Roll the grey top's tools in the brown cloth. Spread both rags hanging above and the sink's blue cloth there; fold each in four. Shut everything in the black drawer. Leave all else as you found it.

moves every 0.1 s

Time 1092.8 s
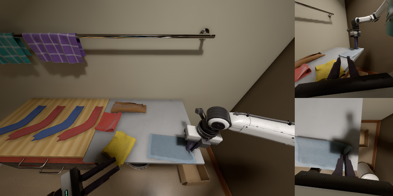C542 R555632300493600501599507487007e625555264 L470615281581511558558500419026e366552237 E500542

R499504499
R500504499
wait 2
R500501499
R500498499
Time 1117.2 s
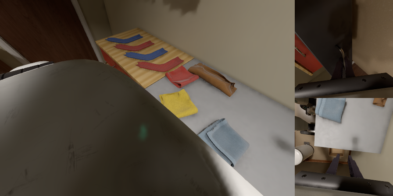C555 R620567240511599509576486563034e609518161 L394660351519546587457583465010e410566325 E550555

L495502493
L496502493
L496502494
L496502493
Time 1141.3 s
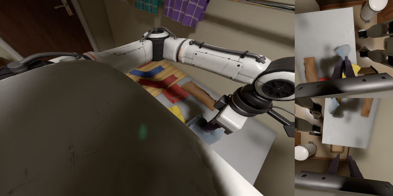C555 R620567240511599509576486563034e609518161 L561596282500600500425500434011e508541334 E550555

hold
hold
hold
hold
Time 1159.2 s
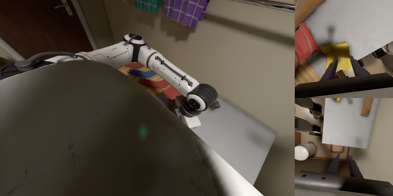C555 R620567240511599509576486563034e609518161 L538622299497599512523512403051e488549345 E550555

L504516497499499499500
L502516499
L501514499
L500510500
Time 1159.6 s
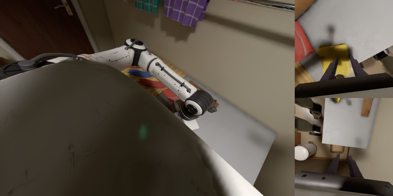C555 R620567240511599509576486563034e609518161 L538628298497599511524512404051e488553344 E550555

L499506500
hold
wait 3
L500501500
L500503500
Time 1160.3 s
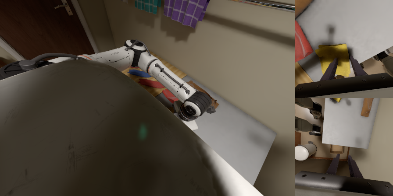C555 R620567240511599509576486563034e609518161 L538630298498599511524512404051e488554344 E550555

L500504501
L500503501500500500491
L500501501
hold
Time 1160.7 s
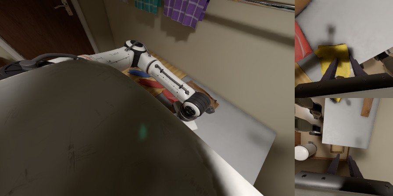C555 R620567240511599509576486563034e609518161 L538631298498599511524511403042e488554344 E550555

hold
L500501500
L500502500
L500503501500500500490
L499503503500500500490
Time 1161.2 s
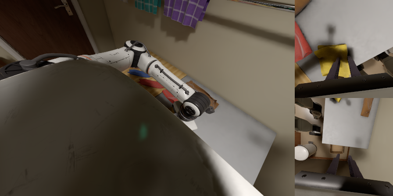C555 R620567240511599509576486563034e609518161 L538631298498599511523511403032e487554344 E550555

L499502505501499500490
L498502506501499500490
L499502505501500500492
L499503505
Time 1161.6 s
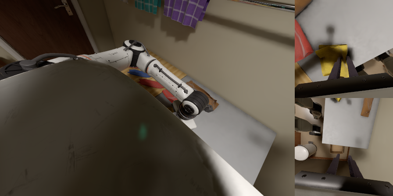C555 R620567240511599509576486563034e609518161 L538631300498599511524511404022e486554345 E550555

L498503505501500501490
L498503507
L498503507
L498503504500500500493
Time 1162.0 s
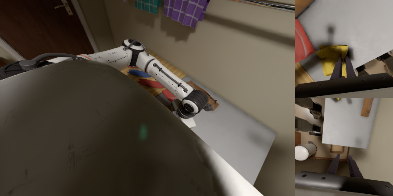C555 R620567240511599509576486563034e609518161 L538631302497599512524512404008e486554345 E550555

L498503504500500500493
hold
L498504503
L498503502
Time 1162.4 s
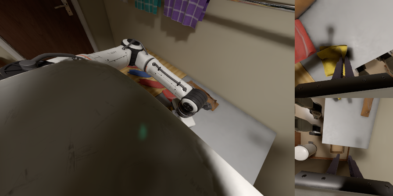C555 R620567240511599509576486563034e609518161 L537631303498599512524512404007e485553346 E550555

hold
hold
L499499502499500500500
L499493503
L499487503498499500500
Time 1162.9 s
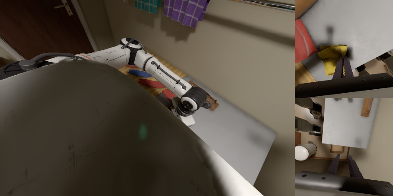C555 R620567240511599509576486563034e609518161 L537629303498599511524511404005e484552346 E550555

L499482503
L499479504498500500500
L499477505497500500500
L498477508497499500500
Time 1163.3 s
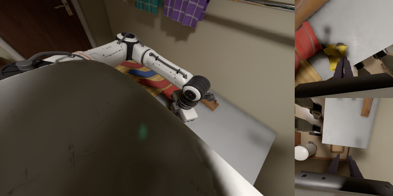C555 R620567240511599509576486563034e609518161 L537621305498600508525508403004e480548348 E550555

L497478510498499500500
L497479511498499500500
L498479511497499500500
L497478512497499500500
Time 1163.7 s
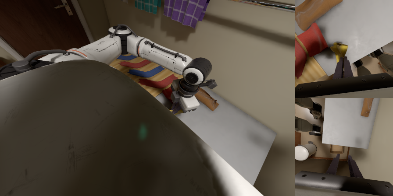C555 R620567240511599509576486563034e609518161 L535611310498600504526504404004e475544351 E550555

L497479512498498499500
L497481511498498499500
L497483509498498500500
L499486508
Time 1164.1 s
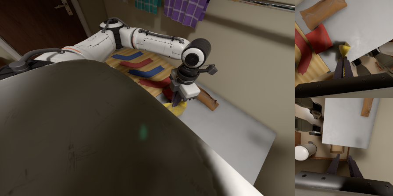C555 R620567240511599509576486563034e609518161 L534602315500600500529500404004e469540352 E550555

L499490506499499500500
L499495503
hold
hold
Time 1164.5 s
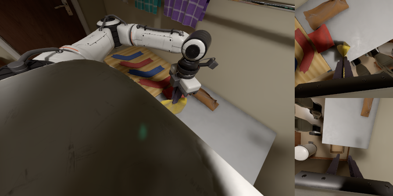C555 R620567240511599509576486563034e609518161 L534599316500600499530499405004e468539352 E550555

hold
L500500500
hold
hold
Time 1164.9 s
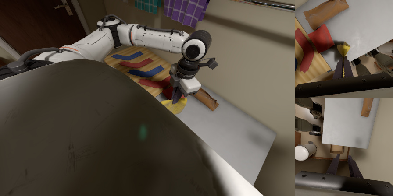C555 R620567240511599509576486563034e609518161 L534599316500600499530499405004e468538352 E550555

hold
hold
hold
hold
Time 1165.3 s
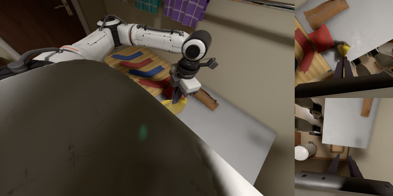C555 R620567240511599509576486563034e609518161 L534599316500600499530499405004e468538352 E550555

hold
L499500501e500496500
L494499504500499500500
L487497508500498500500
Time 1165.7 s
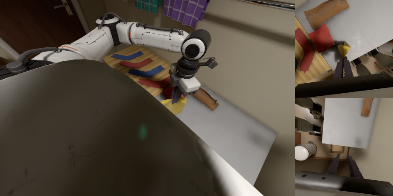C555 R620567240511599509576486563034e609518161 L533599317500600499531499405004e467537353 E550555

L480497512500497500500
L475496516500496500500
L471495518501495500500
L469495520501495500500
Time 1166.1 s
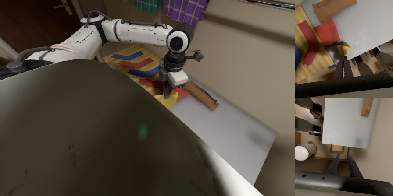C555 R620567240511599509576486563034e609518161 L522597323500600500536500407004e453536353 E550555

L468496521500495500500
L467496521500495501500
L466497520500495502500
L466498520499495502500
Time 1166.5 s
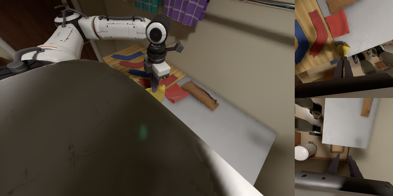C555 R620567240511599509576486563034e609518161 L510595332500600500542500409004e435534349 E550555

L466499519499496503500
L466500519499496504500
L465501518498496504500
L465501518498496503500
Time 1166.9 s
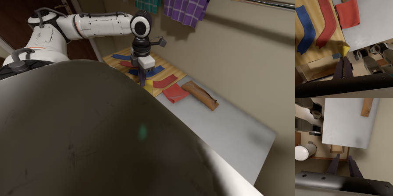C555 R620567240511599509576486563034e609518161 L492595341495600497549500413004e420532343 E550555

L465500519499496503500
L465500519499497504500
L465501518498496504500
L465502517498496503500
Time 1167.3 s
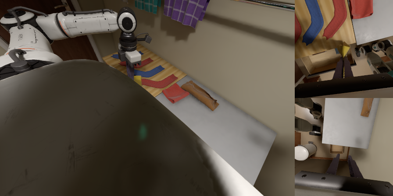C555 R620567240511599509576486563034e609518161 L477596349491599494554500416004e410530336 E550555

L465504516499496503500
L465507515500497503500
L465510512501497503500
L465513510501497503500e485497484
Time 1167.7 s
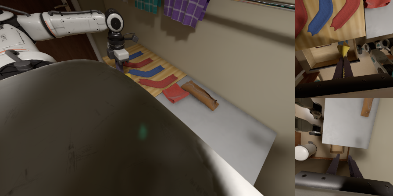C555 R620567240511599509576486563034e609518161 L463598355488599492558501418004e402528328 E550555

L465514510501497503500e486499484
L465515510501497503500e486499484
L467517510501497502500e489498486
L471519511502497502500e492496489
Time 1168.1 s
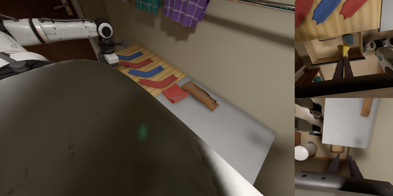C555 R620568240511599509576486563034e609518161 L446606360485599493562504422004e396528322 E550555

L475524513504498501500
L479527515505500500500
L482529516506501500500
L484531516506501499500
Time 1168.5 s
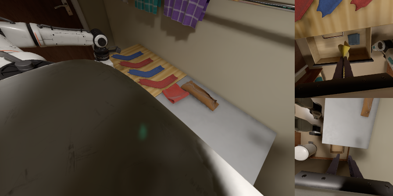C555 R620567240511599509576486563034e609518161 L436618367484599499563509423004e395526319 E550555

L485532516506500499500
L485532516506500499500
L486532517506501499500
L486532517505501499500
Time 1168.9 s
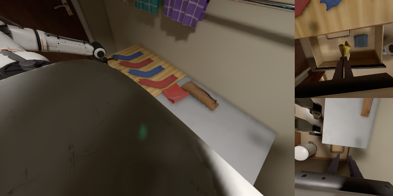C555 R620567240511599509576486563034e609518161 L429632374485599507562515423004e396526322 E550555

L487532516506500499500
L488533516506500500500
L490533516506500500500
L492534516506500500500
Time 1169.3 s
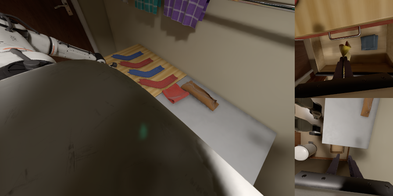C555 R620567240511599509576486563034e609518161 L424647381486598515562520424004e401529328 E550555

L492534517506500500500
L493533516506500500500
L493531515505500500500
L494527513505500500500
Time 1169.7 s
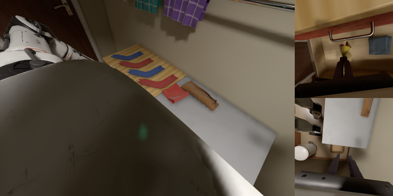C555 R620567240511599509576486563034e609518161 L421662388486596523562526426004e410535336 E550555

L495522510504500500500
L496516507503500500500
L498508505
hold
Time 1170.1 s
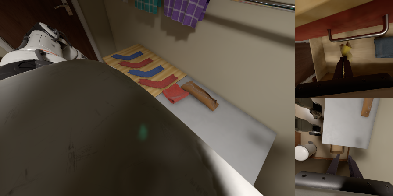C555 R620567240511599509576486563034e609518161 L419670392486595527562530427004e415539339 E550555

L500500500
hold
hold
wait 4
L500504501501500500500
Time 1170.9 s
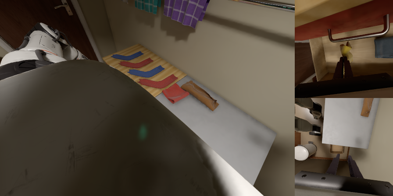C555 R620567240511599509576486563034e609518161 L419670392486595527562530428004e415539340 E550555

L500508503
L500512504502499500500
L499515505
L500518506503500501500
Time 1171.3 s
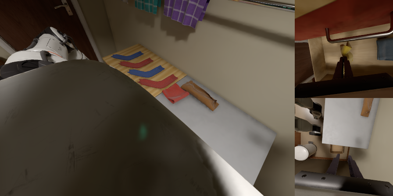C555 R620567240511599509576486563034e609518161 L419675393486595529563531429004e419544342 E550555

L501519504503500501500
L505519499
L508517495
L509517492
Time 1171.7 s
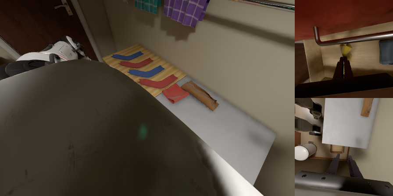C555 R620567240511599509576486563034e609518161 L421682393485594531563533429004e425551343 E550555

L508517491
L509516490
L509515489
L510515488
